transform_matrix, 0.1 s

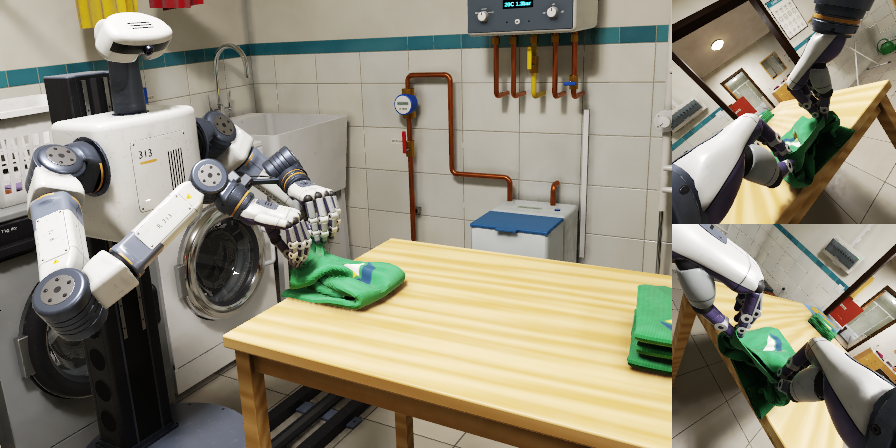R 518 -44 871, 22 12 -97, 84 48 25, 0, tips 14 42 124, 22 48 125, 4 51 126, -13 47 122, -27 49 109. L 496 63 879, 44 -23 -87, -77 40 -50, 0, tips 16 -35 123, 21 -47 125, 6 -47 126, -13 -47 121, -27 -49 109. Base. Camera 1324 -1048 1314, -55 78 -28, 83 56 -7
right matrix: -0.494 0.841 0.220 0.518 0.869 0.478 0.124 -0.044 -0.001 0.253 -0.968 0.871; gripper: 0.000; thumb: 0.014 0.042 0.124; index: 0.022 0.048 0.125; middle: 0.004 0.051 0.126; ring: -0.013 0.047 0.122; little: -0.027 0.049 0.109
left matrix: -0.462 -0.768 0.443 0.496 -0.887 0.400 -0.231 0.063 0.000 -0.500 -0.866 0.879; gripper: 0.000; thumb: 0.016 -0.035 0.123; index: 0.021 -0.047 0.125; middle: 0.006 -0.047 0.126; ring: -0.013 -0.047 0.121; little: -0.027 -0.049 0.109
base: 0.000 0.000 0.000

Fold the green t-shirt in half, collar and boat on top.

right matrix: -0.486 0.816 0.313 0.512 0.874 0.457 0.166 -0.045 -0.007 0.354 -0.935 0.872; thumb: 0.020 0.079 0.104; index: 0.019 0.028 0.115; middle: 0.005 0.041 0.120
left matrix: -0.454 -0.754 0.474 0.494 -0.891 0.386 -0.239 0.062 -0.002 -0.531 -0.848 0.877; thumb: 0.019 -0.067 0.107; index: 0.019 -0.029 0.115; middle: 0.005 -0.037 0.119; ring: -0.013 -0.047 0.122; little: -0.028 -0.050 0.109
